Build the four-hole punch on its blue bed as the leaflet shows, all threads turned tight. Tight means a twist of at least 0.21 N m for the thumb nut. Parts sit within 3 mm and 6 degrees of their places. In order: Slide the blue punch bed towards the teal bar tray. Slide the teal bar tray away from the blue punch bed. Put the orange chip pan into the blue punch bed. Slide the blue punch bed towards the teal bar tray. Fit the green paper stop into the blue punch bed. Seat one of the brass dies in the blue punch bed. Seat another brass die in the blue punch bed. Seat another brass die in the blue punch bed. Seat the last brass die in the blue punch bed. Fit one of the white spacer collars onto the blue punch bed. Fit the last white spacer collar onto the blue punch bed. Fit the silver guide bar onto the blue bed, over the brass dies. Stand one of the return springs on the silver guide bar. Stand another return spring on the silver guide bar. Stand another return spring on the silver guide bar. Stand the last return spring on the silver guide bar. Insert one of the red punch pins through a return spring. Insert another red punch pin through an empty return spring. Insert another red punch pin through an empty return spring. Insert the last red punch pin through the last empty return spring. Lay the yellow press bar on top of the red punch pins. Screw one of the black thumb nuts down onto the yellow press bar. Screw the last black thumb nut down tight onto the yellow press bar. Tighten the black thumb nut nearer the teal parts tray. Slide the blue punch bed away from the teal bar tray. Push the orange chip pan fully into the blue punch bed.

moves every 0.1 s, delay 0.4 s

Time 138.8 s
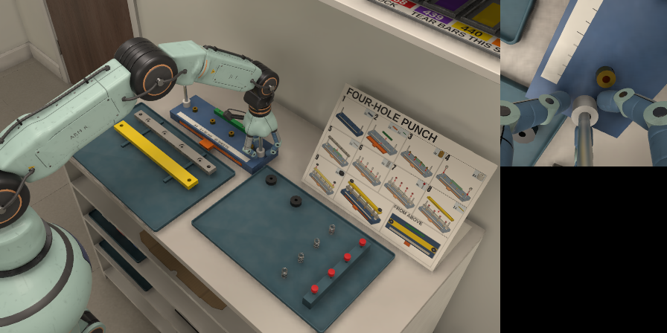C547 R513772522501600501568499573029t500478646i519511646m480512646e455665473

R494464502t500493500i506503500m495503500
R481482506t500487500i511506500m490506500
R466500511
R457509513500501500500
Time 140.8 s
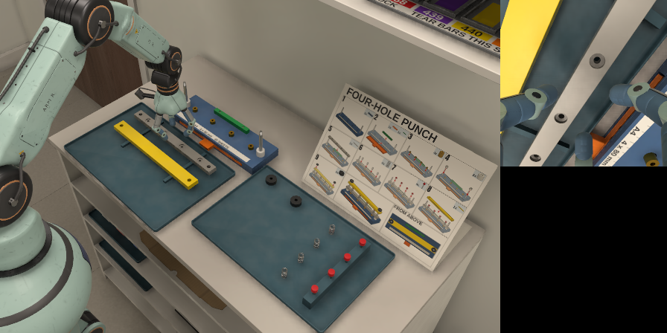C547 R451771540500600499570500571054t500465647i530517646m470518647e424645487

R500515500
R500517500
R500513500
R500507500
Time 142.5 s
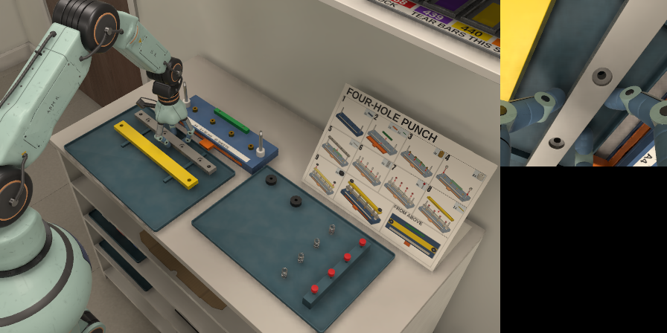C547 R451778540500600500570500571039t500471647i523514647m476514647e426650489

Ri497497499
Rt500507498i492494496m509495497
Rt500514495i484489491m517490492
Rt500518493i479486487m521488489
Rt500518492i484486489m514489492
Rt500520492i490486493m507490496
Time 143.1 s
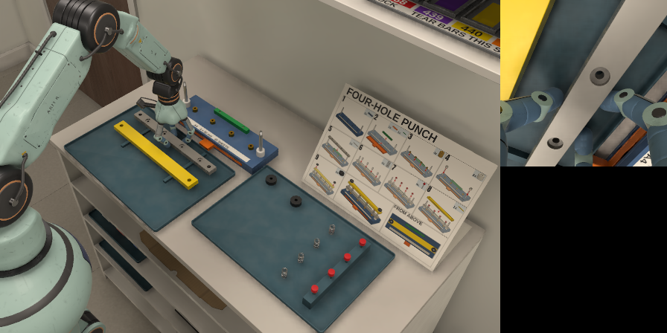C547 R451779540500600500570500571038t500471647i519512647m476514647e426650489

Rt500519493i489488493m509490495
Ri489488492
R500500500500501501500
R501502500496501504500
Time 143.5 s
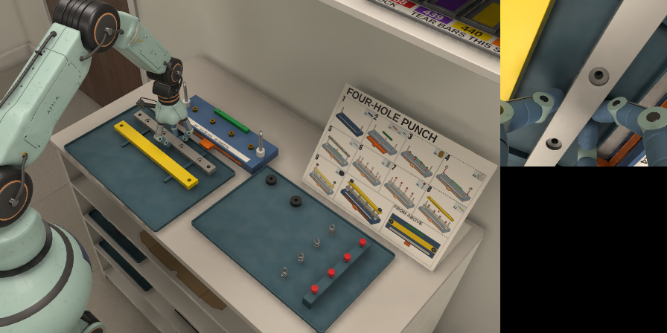C547 R450779540500600500570500571021t500472646i508510642m490511642e426650489

R502502501493500507500
R501494501495500505500
R501484500
R506473502
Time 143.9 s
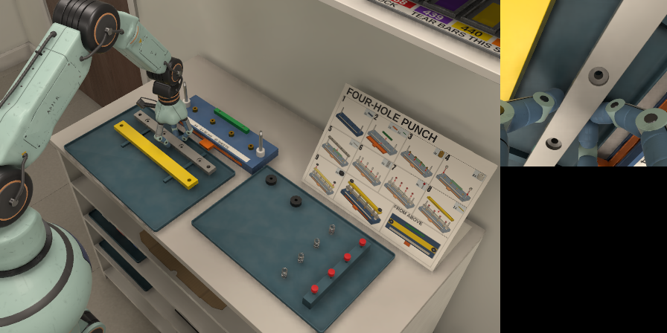C547 R451779540499600499571502571020t500472647i506510642m491511642e426652490

R513466504
R525464508
R534467510501499499500
R538468511
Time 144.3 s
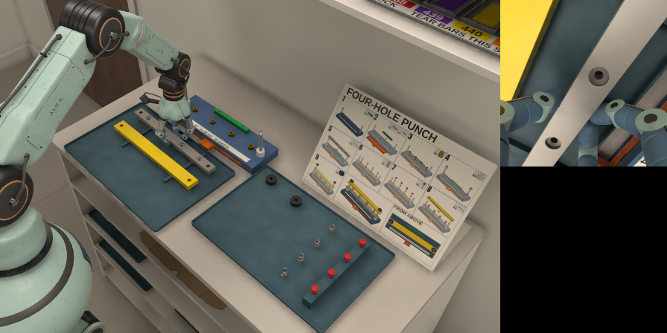C547 R451775540493599493570510571019t500472647i506510642m492510642e427651489

R538469511
R539470512501499499500
R540472512501499498500
R536475511501499498500
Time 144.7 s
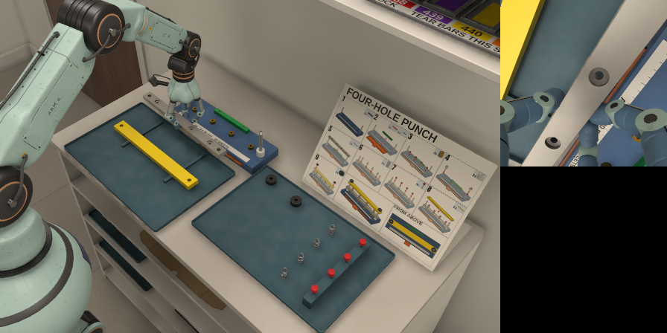C547 R463760544494600494570509571019t500472647i506510642m492510642e431649486

R529481508
R518495505501500499500
R508508503
R502509501
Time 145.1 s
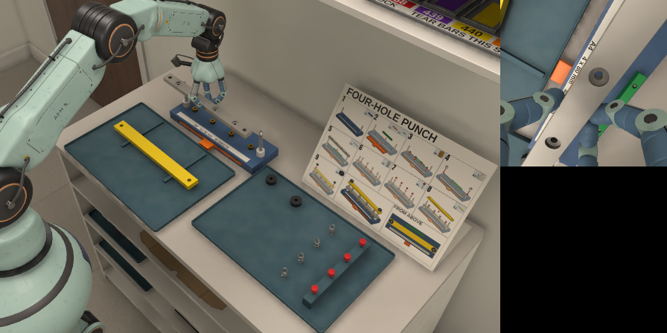C547 R480747550495600495569507572019t500472647i506510642m492510642e437657486

hold
hold
hold
hold
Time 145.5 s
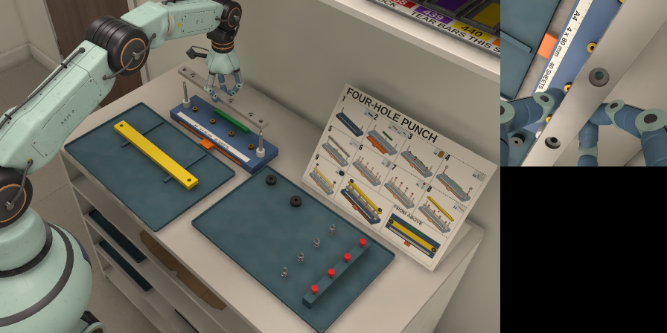C547 R487746552496600496568506573019t500472647i506510642m492510642e439662486

R499501500499499501500
R499504499497499502500
R499505499497499502500
R499505499497499502500
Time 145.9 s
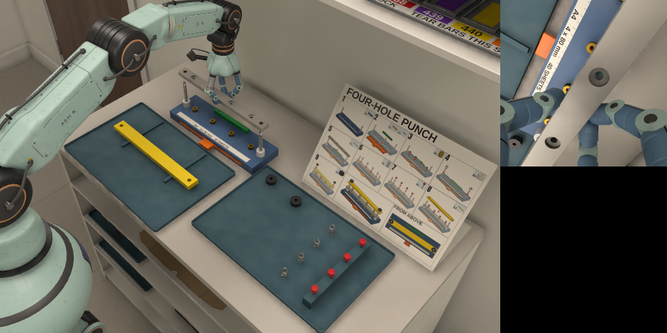C547 R487747552496600496569505573019t500472647i506510642m492510642e439662486

R499504499
R499505499
R499504499499500500500
R500505500
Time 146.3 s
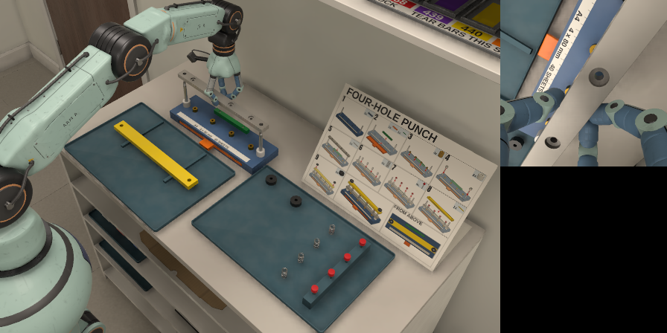C547 R487749551494600493567509573019t500472647i506510642m492510642e440668488

R500505500i492488493
R500505500
R500504500
R500505500
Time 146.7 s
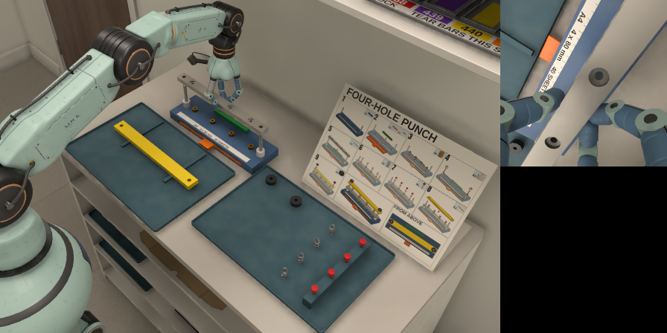C547 R486751551493599491567511573019t500472647i506510642m492510642e440669488

R500504500
R500504500
R500505499
R500505499
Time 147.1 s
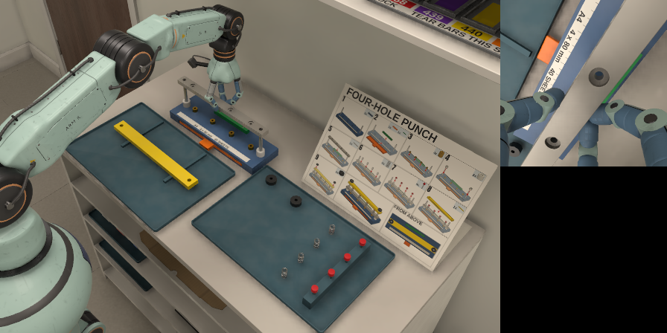C547 R487754551493599491567511573019t500472647i506510642m492510642e441672489

R500503500
hold
hold
R499500500
